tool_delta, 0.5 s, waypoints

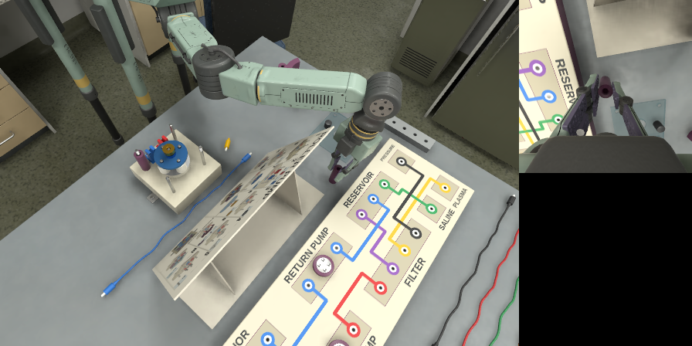R 218 719 402, -12 99 -10, -64 0 77, 22. Base. Camera 783, 2 88 47, 100 -3 0

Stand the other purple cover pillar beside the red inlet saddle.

R485541437502498481479
